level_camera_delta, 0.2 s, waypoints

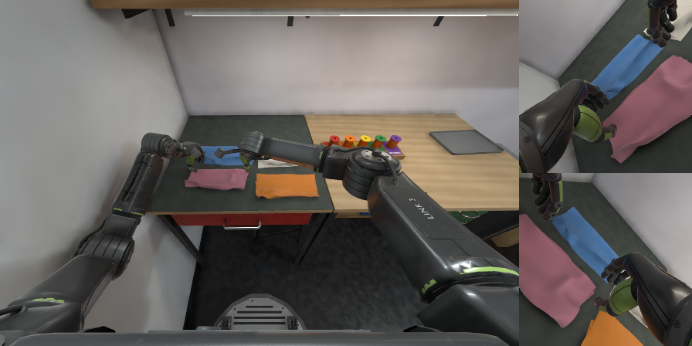R -56 530 508, 0 100 4, -25 -4 97, 39, tips 14 20 124, 21 74 125, 4 74 125, -13 75 122, -28 76 109. L -247 530 505, 1 100 3, -24 3 -97, 39, tips 15 -20 124, 21 -74 125, 4 -74 125, -13 -75 122, -28 -77 109. Base. Head 0 49. Camera 1413, 0 75 66, 100 0 0

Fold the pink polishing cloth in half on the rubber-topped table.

R484505506500500500501t500500500i500500500m500500500r500500500l500500500 L485506506501500500501t500500500i500500500m500500500r500500500l500500500
